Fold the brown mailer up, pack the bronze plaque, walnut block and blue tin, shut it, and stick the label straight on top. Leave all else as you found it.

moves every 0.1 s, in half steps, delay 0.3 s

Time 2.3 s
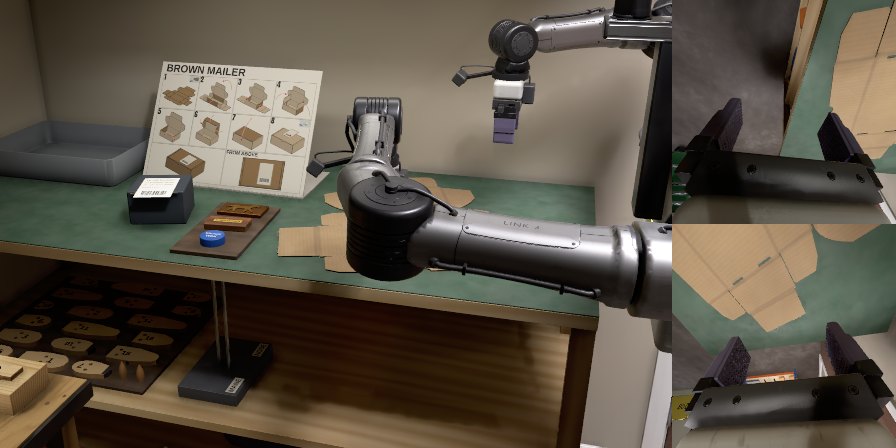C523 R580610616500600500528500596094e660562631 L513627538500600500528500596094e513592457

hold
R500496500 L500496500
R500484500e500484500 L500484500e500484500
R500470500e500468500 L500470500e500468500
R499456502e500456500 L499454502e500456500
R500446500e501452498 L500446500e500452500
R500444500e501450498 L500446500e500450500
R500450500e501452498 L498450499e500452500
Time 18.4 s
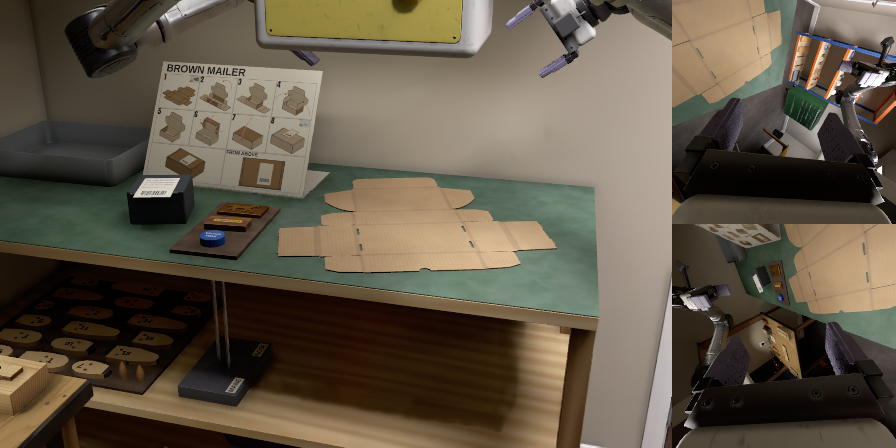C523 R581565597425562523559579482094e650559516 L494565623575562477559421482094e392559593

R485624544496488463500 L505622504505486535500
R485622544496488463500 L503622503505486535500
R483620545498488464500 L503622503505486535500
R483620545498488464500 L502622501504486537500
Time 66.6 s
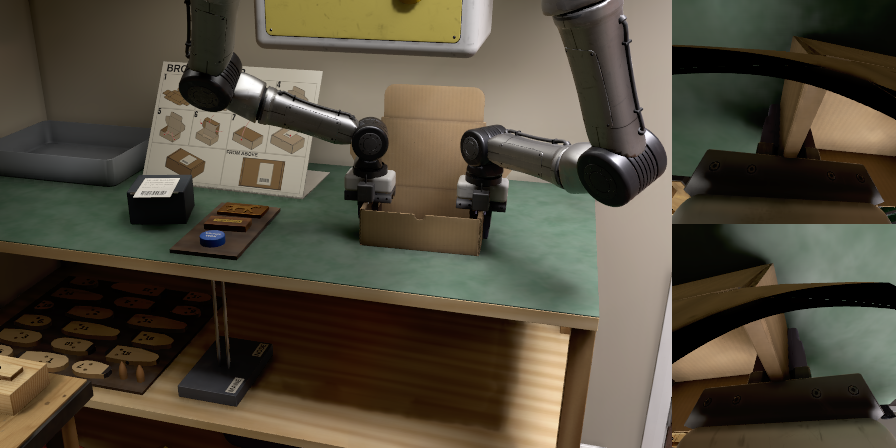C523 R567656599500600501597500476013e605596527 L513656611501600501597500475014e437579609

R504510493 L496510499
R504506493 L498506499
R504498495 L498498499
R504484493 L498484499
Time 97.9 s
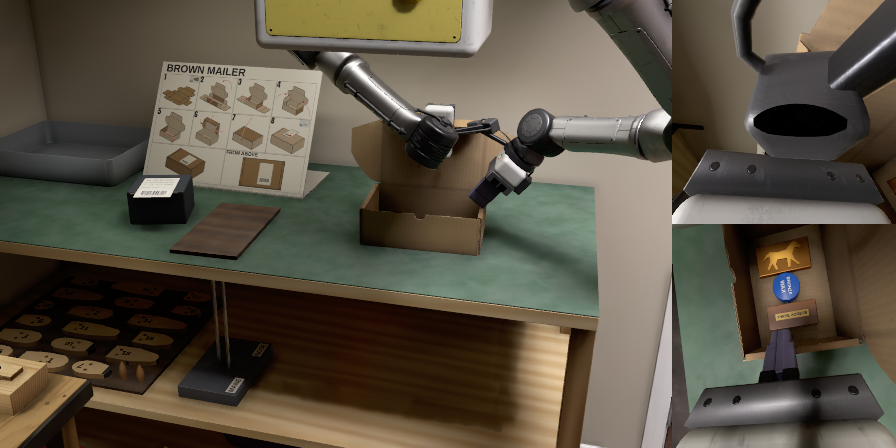C523 R563637596440578516525500597000e633579522 L550604622525504597499600496003e483562622

hold
hold
L499500496498500501519
L495492476482500505500e476516497
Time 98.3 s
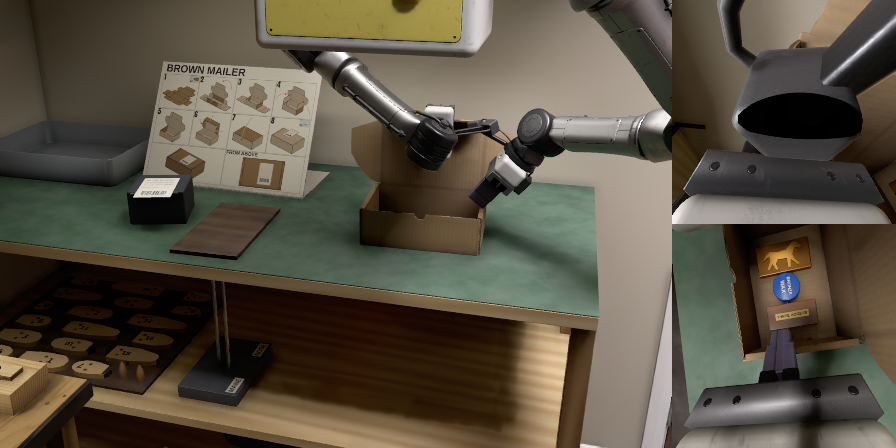C523 R563637596440578516525500597000e633579522 L550604623525503597499600497031e482563622

L489484453464500508500e453532489
L485474437454500510500e445542480
R503512497499500498540 L484464433454500510500e456544473
R523482498497500495500 L484454427460500509500e458570444
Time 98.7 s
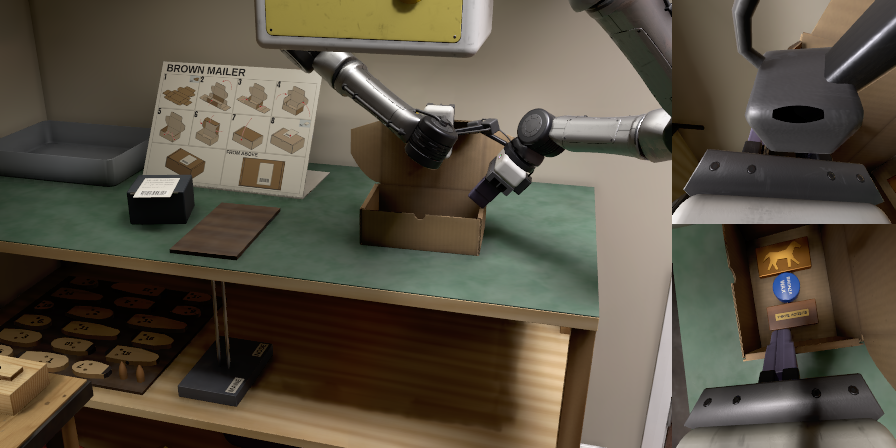C523 R563637596440578516525500597000e633579522 L550603621525508597498600492031e481564622

R550450500498500491500 L479454429464502508491e445600403
R584436503499500487500 L454480456458504502500e407596396
R606448508499500483500 L426510491449508498500e377552436
R614458516495500480500 L408526509441510496500
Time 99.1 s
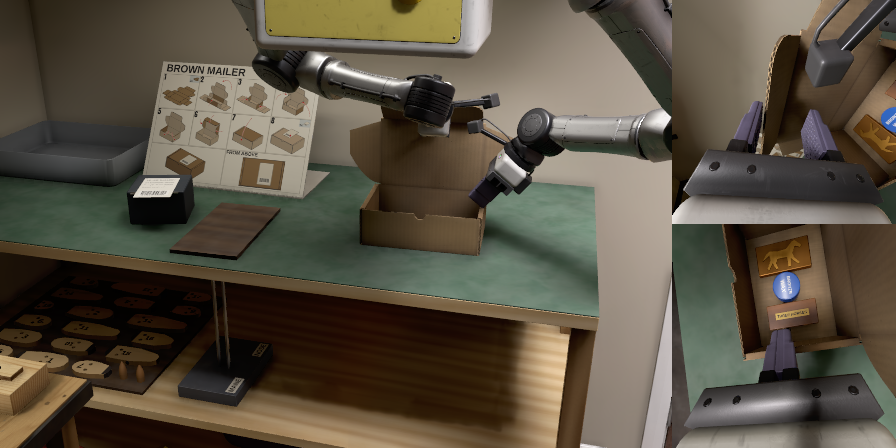C523 R565636596441579515525500597000e634578522 L546596608523539589490592462050e471574616

R608456529496500478500 L408528509439512495500
R577458559496500476500 L410530508439512495500
R540460584495500476500 L411530514441512496500
R510474567496500484500 L406532529449510496500
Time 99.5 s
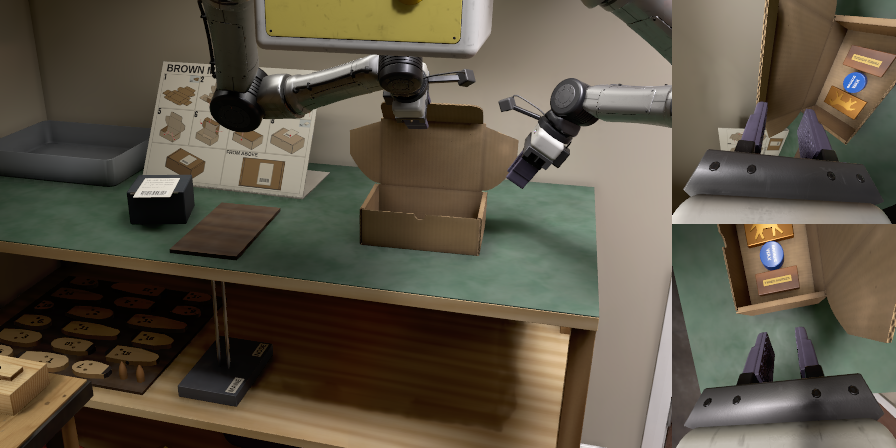C523 R587624598452587513525499597038e647564521 L531596603528572564486569429040e441585602

R502490528 L402538543457508496500
L400544550461506497500
L403544562464506496500
L412542568464506496500
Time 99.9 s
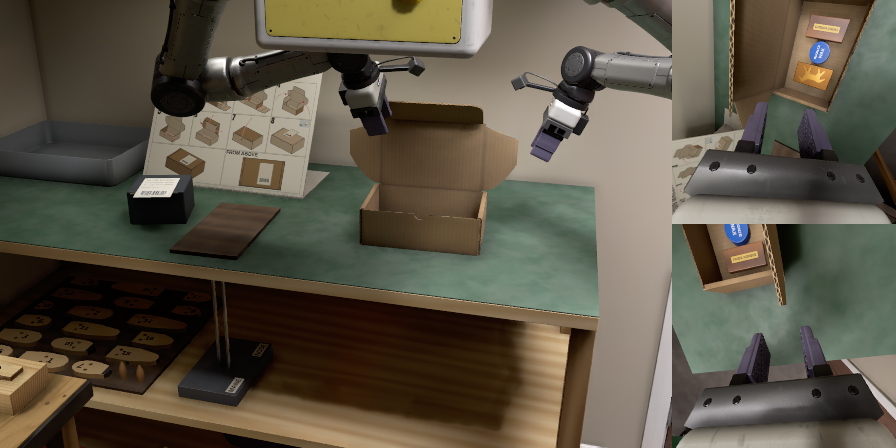C523 R596617610463592511525498597040e646563531 L515602607533588534482541411040e420577602

R500502500501500498500 L423544572464506496500
L466536582471506498500
R500500500 L509528584482504499500
L529516558490502499500
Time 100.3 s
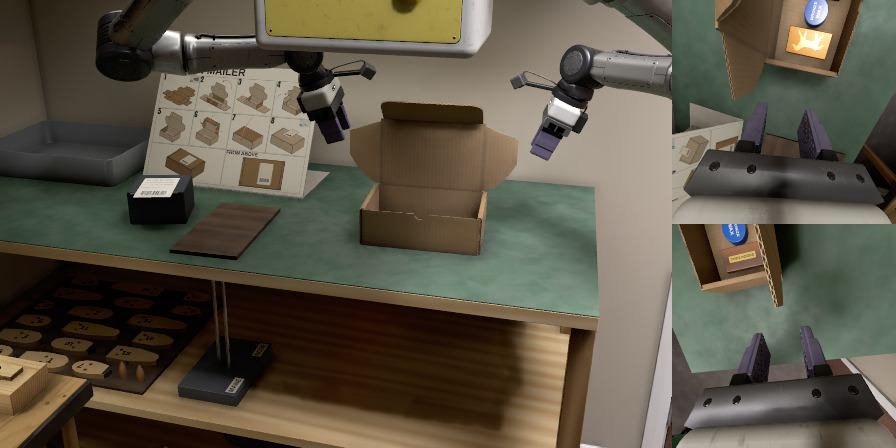C523 R596617610464593511525498597040e646563531 L495611619536593508478517404040e399561601

L516510530
L504504509
L501502502500500500500
hold
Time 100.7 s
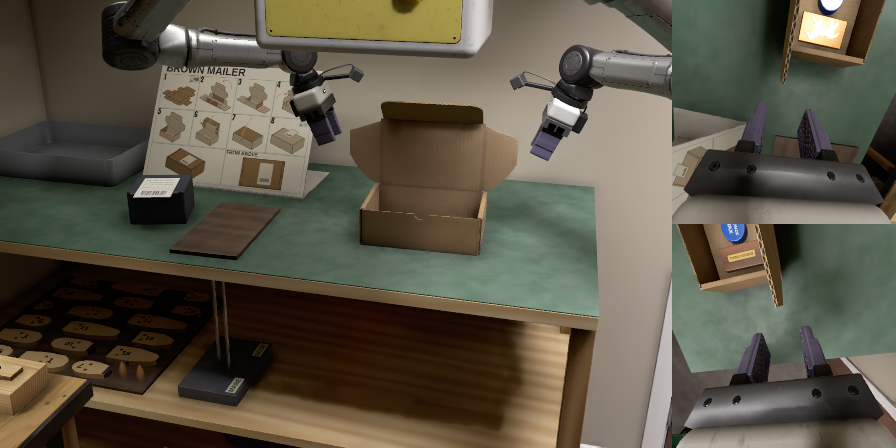C523 R596617610465593511525498597040e646563531 L494617635537593493475502403040e403559607

hold
hold
hold
R488502505505500524490 L511502497494500477490
R474502511510498546478 L524502495490500455478
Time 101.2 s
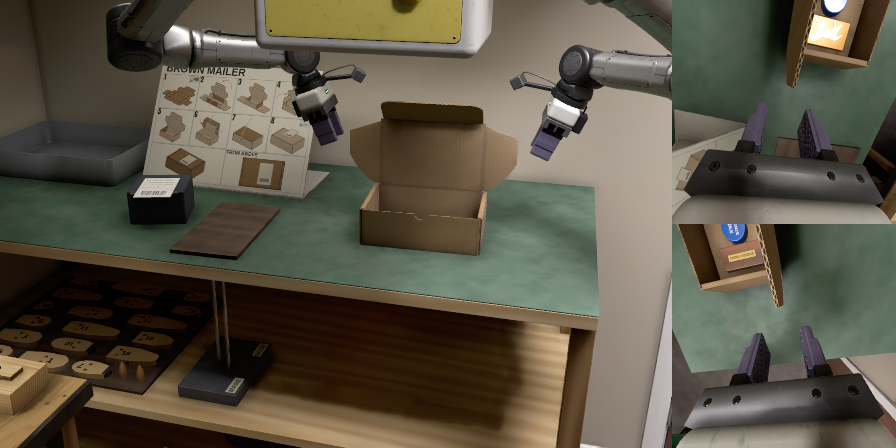C523 R596617610464593511525498597040e646563531 L494617636537593492475502403040e403560607

R463502512512498551500 L534502491488500449500
R456498515511498541500 L542498491491500458500e502518484
R448498514506500529500 L551498490494500471500e518522497
R446498514505500518474 L553500488497500482477e525524501
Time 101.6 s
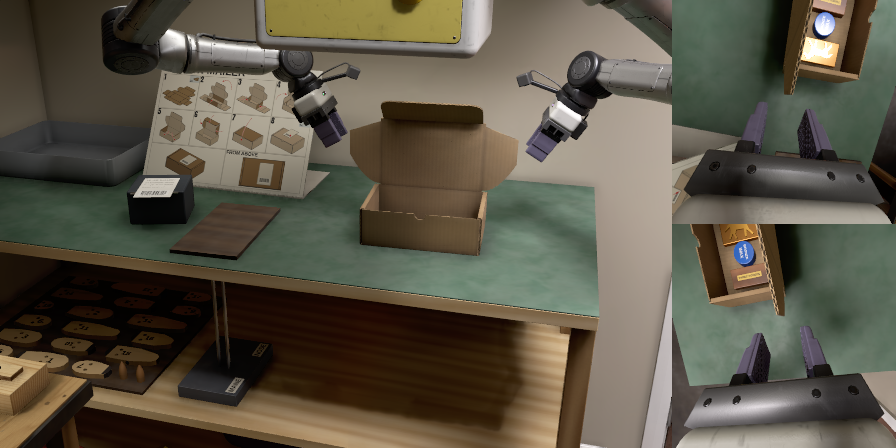C523 R592617611447583514524499597039e645565529 L497617635554583488476502403037e402560604

R462500508502500509500 L538500492498500491500e520518502
Le508506500
hold
R498500499500504500500 L503500497501496498500
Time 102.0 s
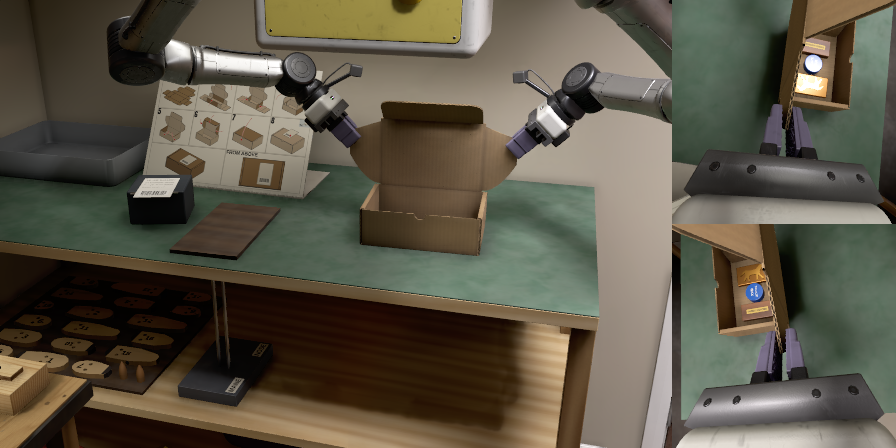C523 R582617614432571518524498597003e640571530 L508617633568571484476502403003e405566603

R496502493500522500500 L501500490498478499500
R492502483499542502500 L501502482498458499500
R490502478498554501500 L501502475498446499500
R487502480498556501500 L503502474498444499500
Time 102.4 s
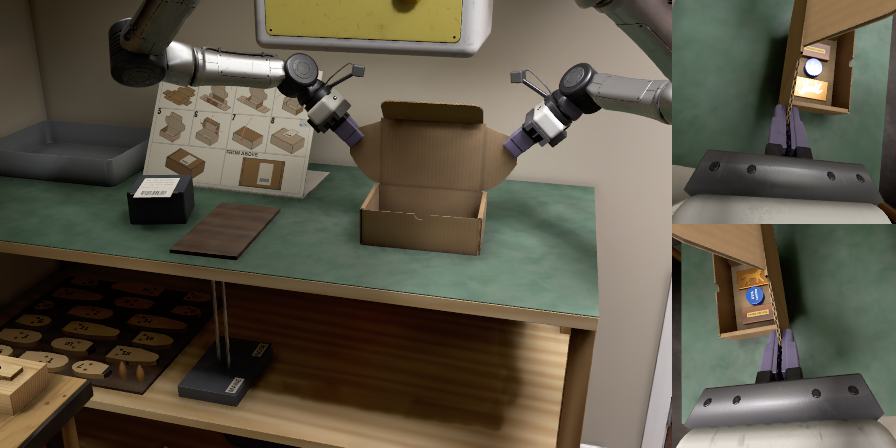C523 R582617614432571520526498596002e640571530 L507617633569571486478502402002e405566602

R485502481498558501500 L507500475496444499500
R483502480498558501500 L509500476496444499500
R480502484498556501500 L513502477498444499500
R479502486498556501500 L514502479500444500500
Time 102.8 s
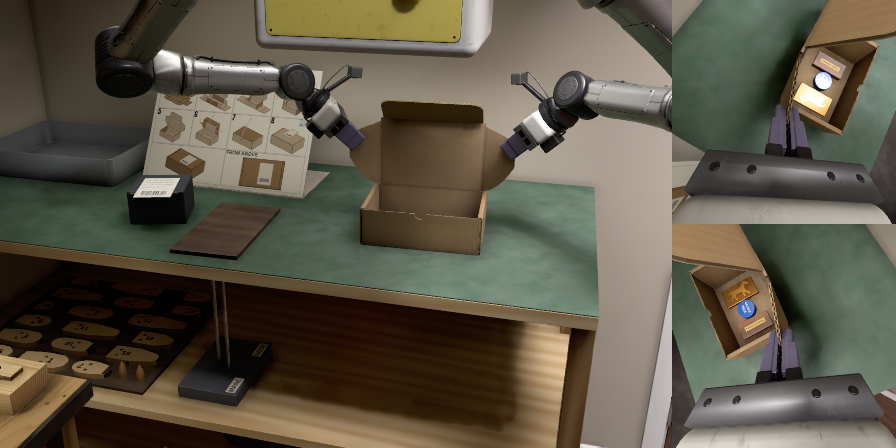C523 R579617610446571546564499577002e640572516 L507617628569571515520501402002e401571591

R478502490498556499500 L516502480500444500500
R477502491500556500500 L518502482500444500500
R477502493500556500500 L519502485500444500500
R476502495499556502500 L521502485500444500500
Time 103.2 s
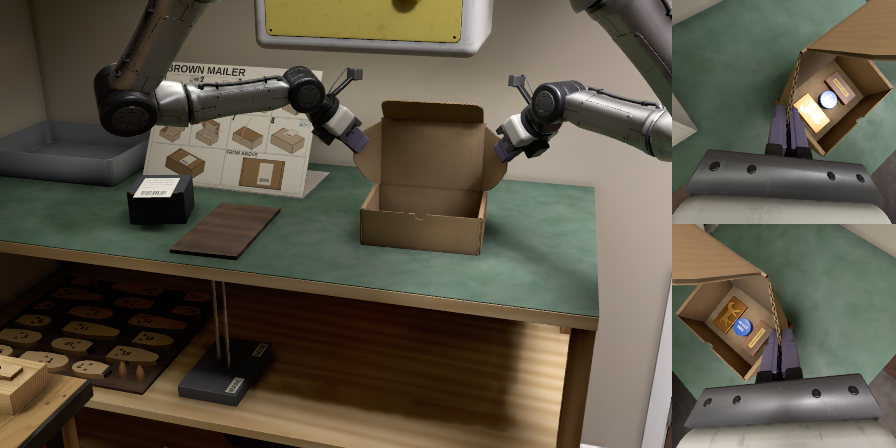C523 R576617607465571561587500550002e632580508 L509617624560571538553501415002e405581577

R476502497498556501500 L520502487498444499500
R477502500498556499500 L522502490498444499500
R477502502498556499500 L523502492500444500500
R479504500502552501500 L521502492502448499500
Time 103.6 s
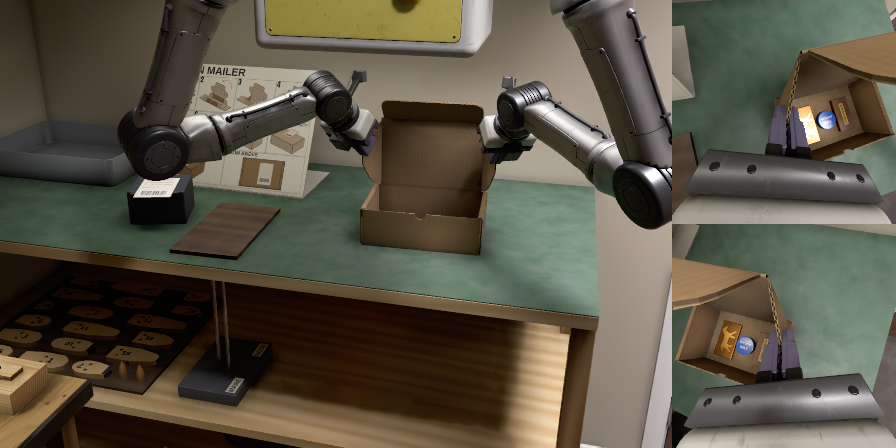C523 R572617606491570571599500512002e609593499 L512617620540570558582500443002e420595558

R484512489517534499500 L511510484516466494500
R490520476533514495500 L499518475531486492500e491492443
R493526467542504491500 L491526466542498491500e463486441
R495528467545502490500 L490528468545500490500e468484443
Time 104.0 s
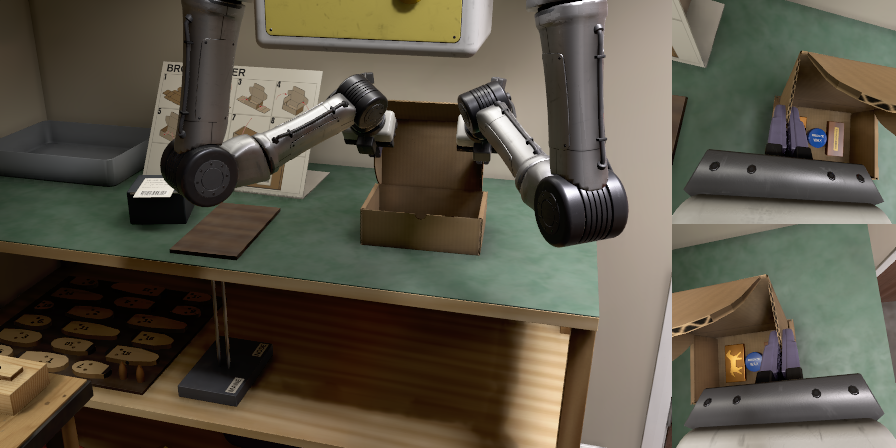C523 R567617606518569570597500475002e581601496 L517617618517569571597500477002e441602542

R497526474538502490500 L493526473538500490500e483486451
R498522479531500492500 L493522479531498492500e491488466
R499516487531502494500e377474471 L494520484529498494500
R498518485525502493500e352468485 L494520484524500495500
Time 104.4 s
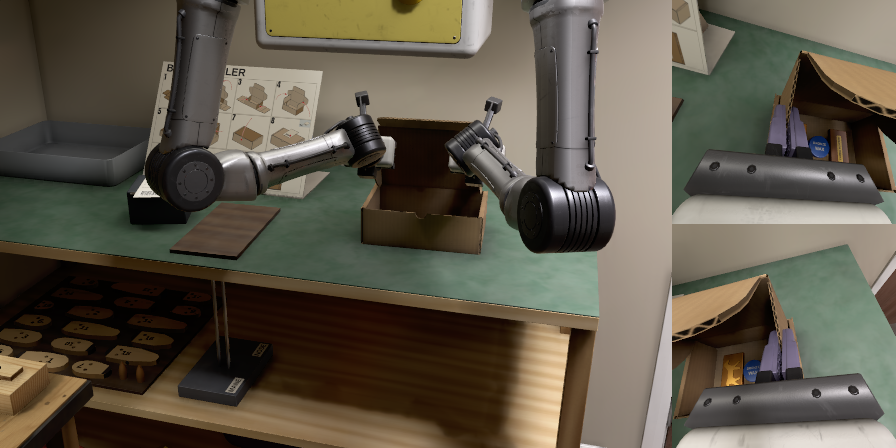C523 R565622600524544587596501473002e572598482 L515622612519544588598499479002e437600530

R498518485516500494500e402478495 L493516490518502495500
R499514489510498495500e472492496 L495512495513502498500
R501510496507498496500e533506495 L497510497513502498500
R499510496507496496500e555510497 L497510497513502499500
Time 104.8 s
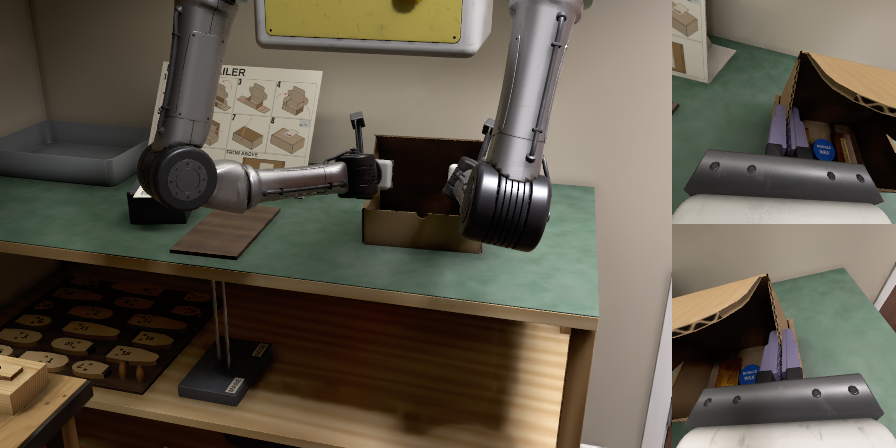C523 R565626597526525593596501473002e550592475 L515626609522526594598499478002e436598525

R499510496507496496500e567510498 L497508497511502499500
R499512496507496496500e564510502 L497508497511502499500
R499510496507496496500 L497510497511502499500
R499508496508496494516 L495508496511502499500
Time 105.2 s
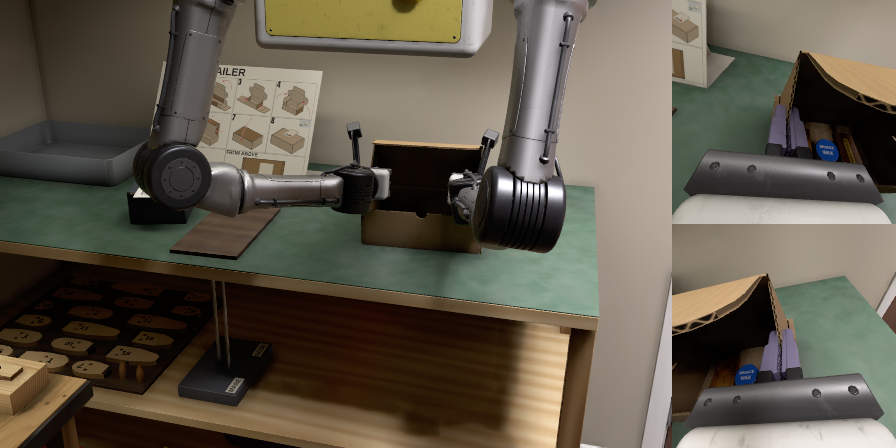C523 R565628596524517596597500476002e555593474 L514628608524518595597500476002e433598527

R501506496 Le498500501
L498502499
hold
L498500499501500498500
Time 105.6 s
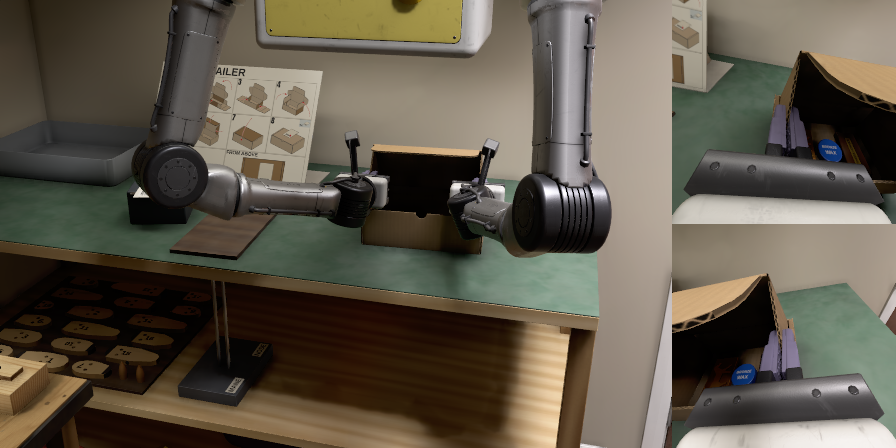C523 R565629595522510597598498478002e568595475 L513630607526511596597502474002e432598529

hold
R497500495
R493496473
R490494449
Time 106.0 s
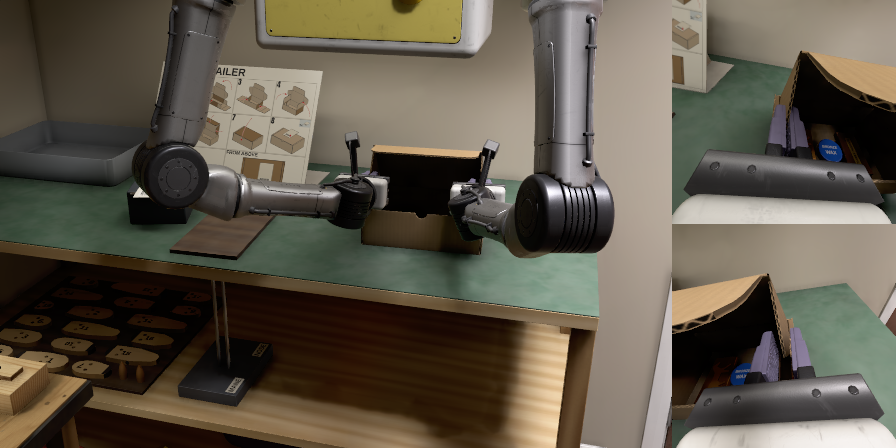C523 R565630595522511597598498478018e569595475 L514630607526511596597502474002e432598529

R486494434
R489492437498498499522
R501492461491488495500e512474460
R514492487481476493500e507478469
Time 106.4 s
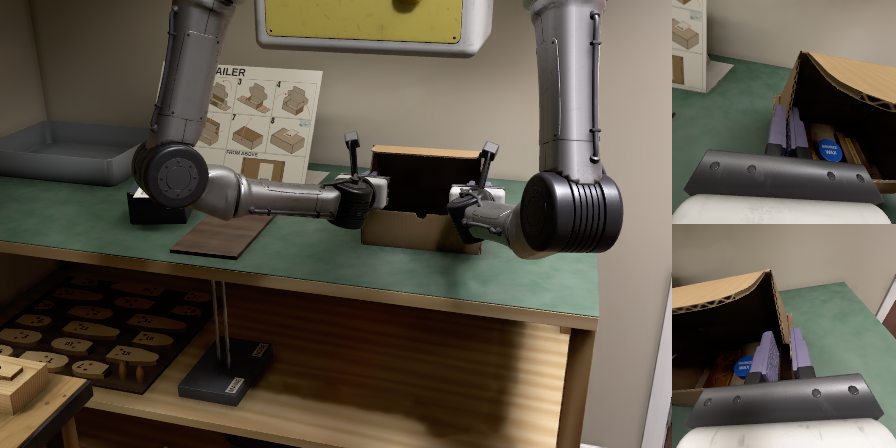C523 R563629588522511597598498478018e570593471 L514630607526511596597502474002e432598529

R520492502476470491500
R520490504476468489500
R517490499478468490500e370488496
R518492497480470490500e404494510
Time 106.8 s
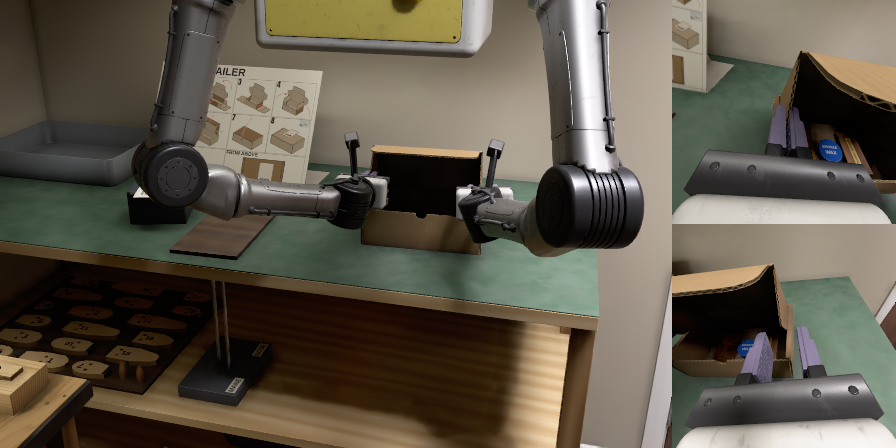C523 R564627581512519597599493489037e572587462 L514630607526511596597502474002e432598529

R520494495478472490500e458502515
R521492498476470489500e497510518
R523488500466460486500e533524524 L500500500
R527480501459448482540e564536539
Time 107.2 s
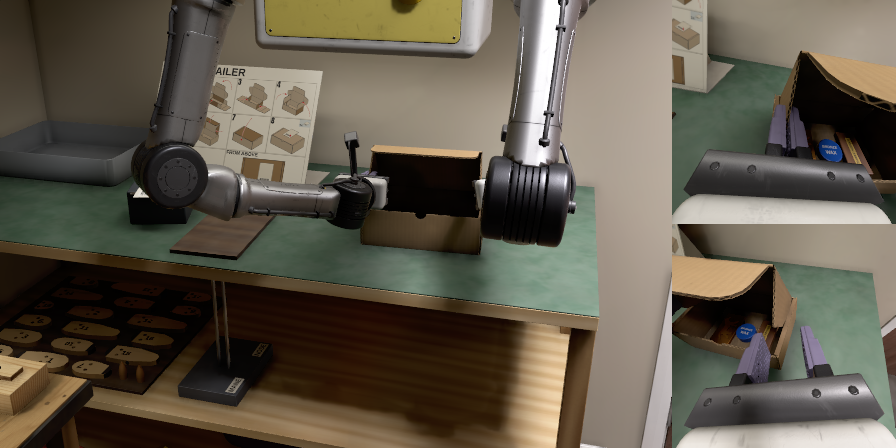C523 R568625581493534594598486512040e553585461 L513630607526511596597502474002e432598529

R524460511454442480540e593546562
R515442519452440480540
R504428528452440480540
R496424530452438480533
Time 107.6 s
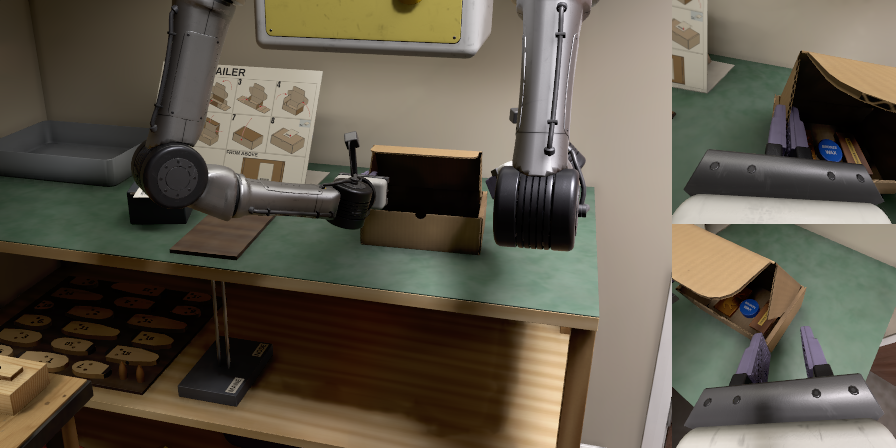C523 R573622581471557577588483545040e558589466 L513630607525511596597502474002e432598529

R480428532454440480500e639522669
R462440533457444482500e635498674
R425462537466456486500e608482662
R393484540476468491500e568476648
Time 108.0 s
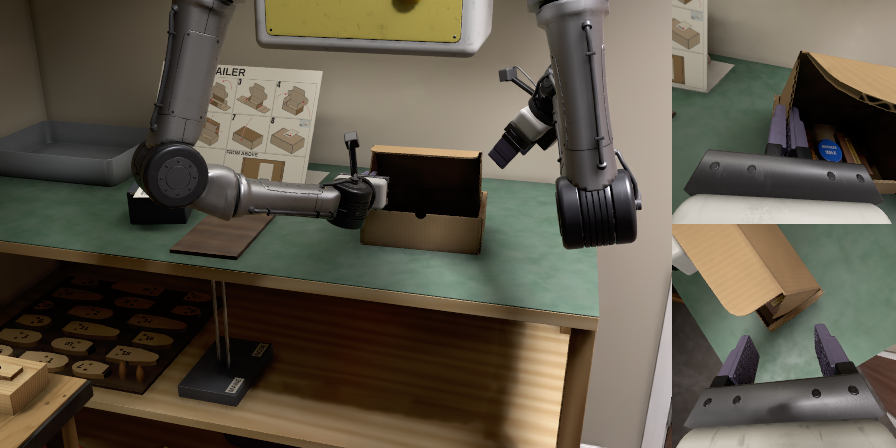C523 R574608586457582538560494580074e584599488 L513630607525511596597502474002e432598529

R372500540481476493500e520478639
R371508538483478493500e474488628
R378516534485480496500e458490611
R396526528488484497500e454494582
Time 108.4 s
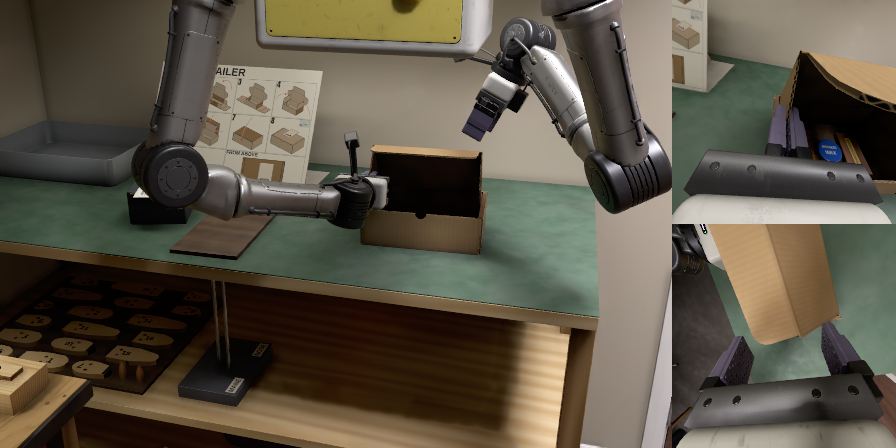C523 R558601594459591507536509593085e605597520 L513630607525511596597502474002e432598529

R439536518492490498500e470498539
R474544505
R496534499499498502500
R499518498
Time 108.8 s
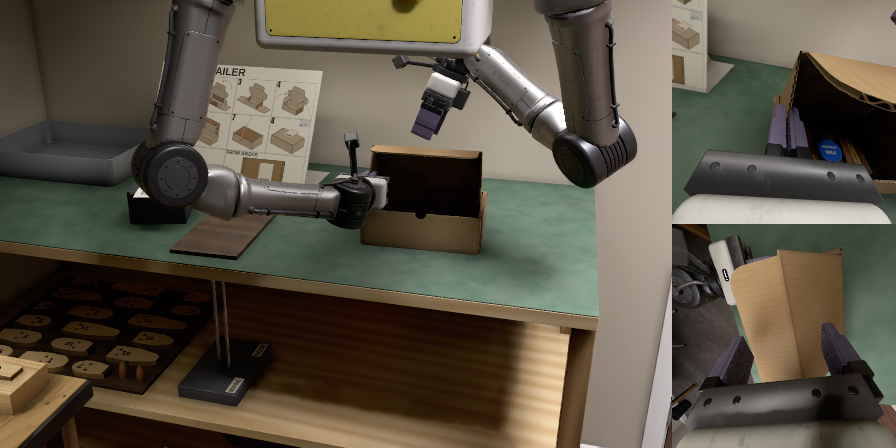C523 R536605601464593494525516595085e599594543 L513630607526511596597502474002e432598529

R500506500
hold
hold
hold
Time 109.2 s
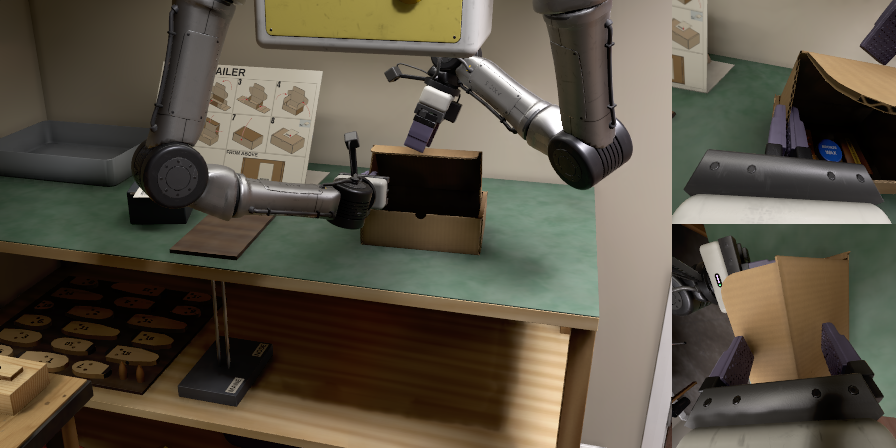C523 R535611601463593492524517596085e598595543 L513630607525511596597502474002e432598529

L500500500500500500516
hold
hold
L500500500501500498500
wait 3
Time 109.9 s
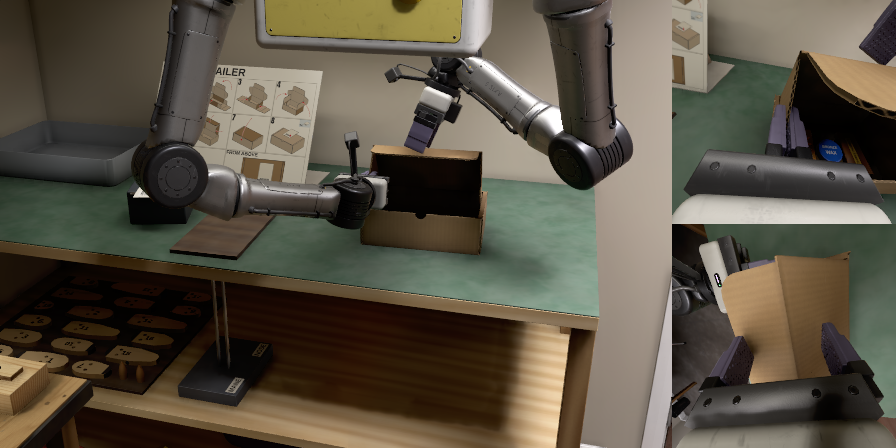C523 R535611601463593492524517596085e598595543 L513630607525511596597502474005e432598529

hold
L497498489
L492496464
L485494442
L482494430
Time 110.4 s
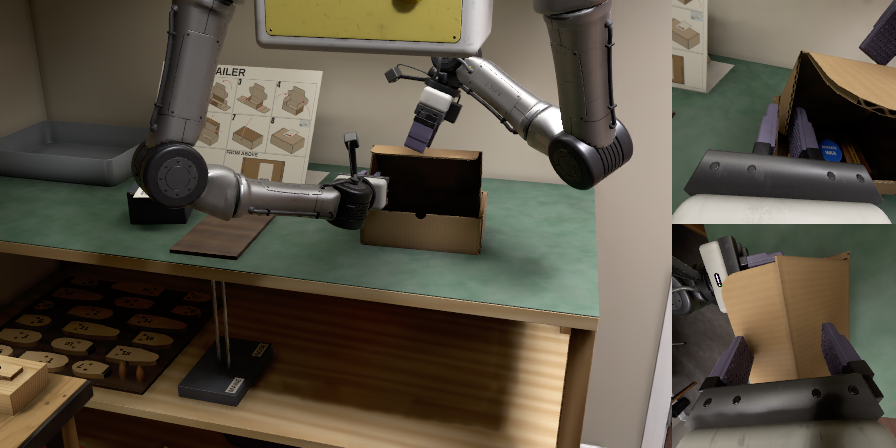C523 R535611601463593492524517596085e598595543 L513630607526510596597502474018e432598529

L474494447493502502540
L460496478480504503540
L453502511468508503540e460474472
L457506533460508503540
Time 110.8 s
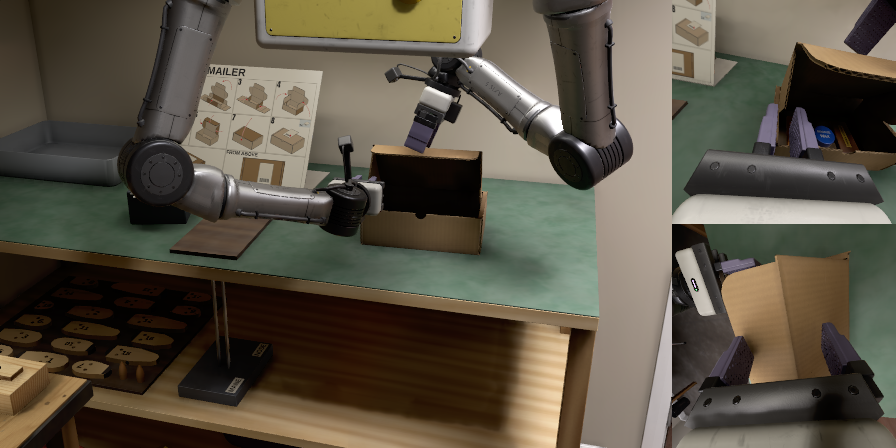C523 R535611601463593492524517596085e598595543 L510628596526511596597502474018e428595523

L465510542457510504540
L479512552457510504534e472502548
L497520560455510504500
L515526565453510503500
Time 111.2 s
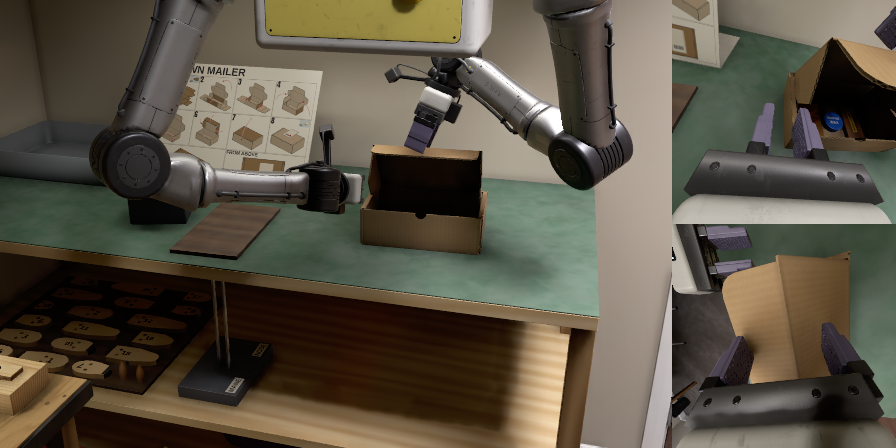C523 R535611601463593492524517596085e598595543 L501629599530534589595498469031e420590518

L518530547464510502500
L515534519481506501500
L509536496
L505530495
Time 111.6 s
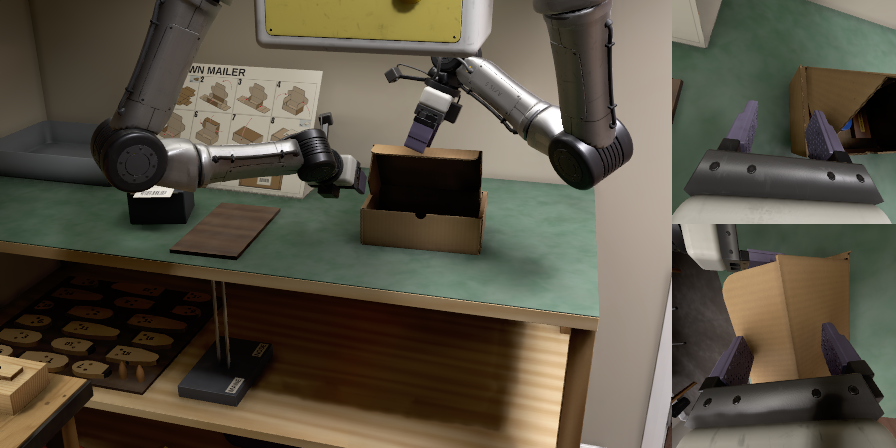C523 R535611602463593492524517596085e598595543 L502634612535561571593490464060e415593539

R499510502502500499500 L498520499
R500526500506500500500
R501540498498500501500 L498520493
R502548501480500505493
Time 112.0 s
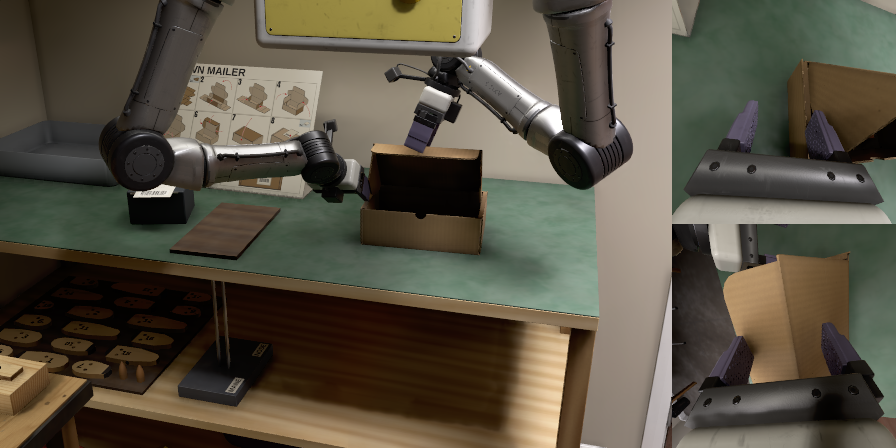C523 R535611602463593492524517596085e598595543 L503637612536562570592488463060e417594540

R501546502487500502500
R501538502511500497485
R501532496529500494500
R501528498534500491491
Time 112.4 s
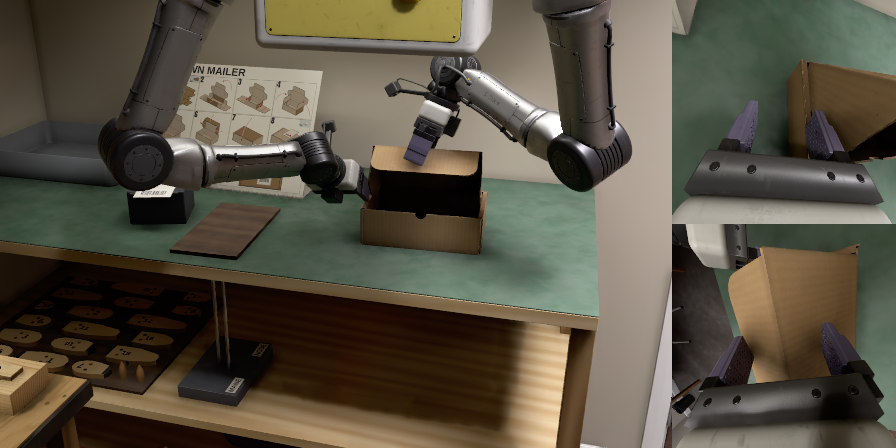C523 R535619602461591486523524594085e597595542 L503638612537562569592486463060e417593539

R501526498534500491500
R501526496531500492495
R500524494533500493500
R501524490538500492495
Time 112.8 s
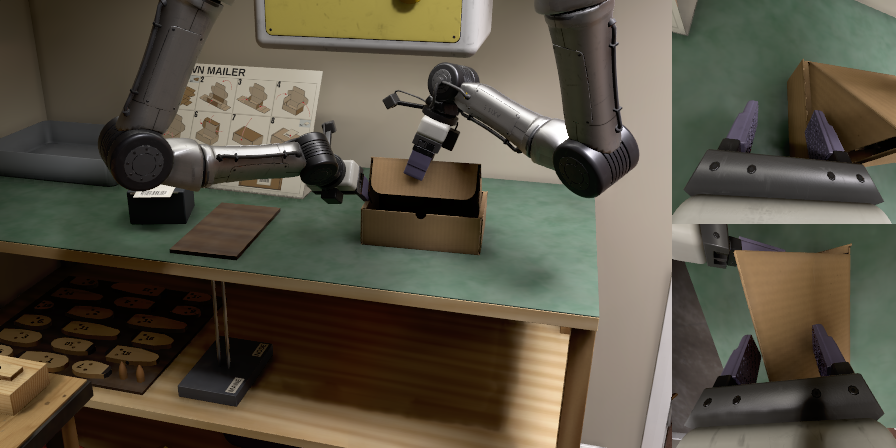C523 R535625602466594504524505597065e599596537 L503638612537562569592486463060e417594539

R499522487533500493500
R499520483523500494500
R499516483507500498500
R498516485489500503500
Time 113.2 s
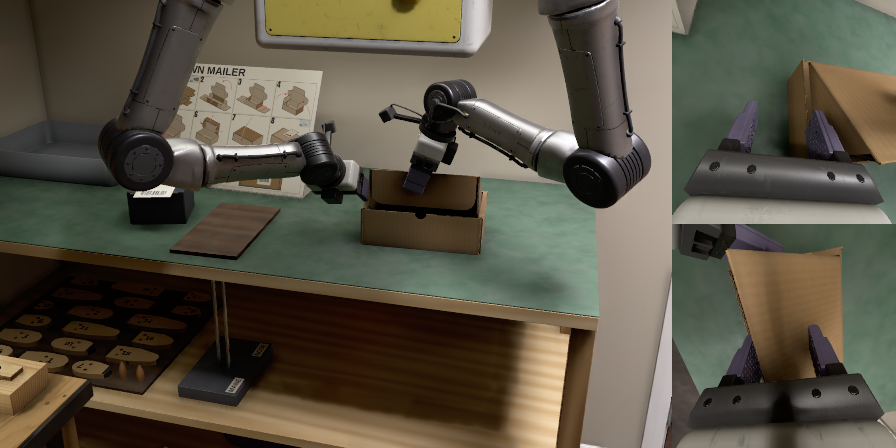C523 R534630601471592526523481595057e600597529 L503638612537562569592486463060e417594539

R499514487482500505500
R498508491487500502500
R500506494
R500504494496500501500
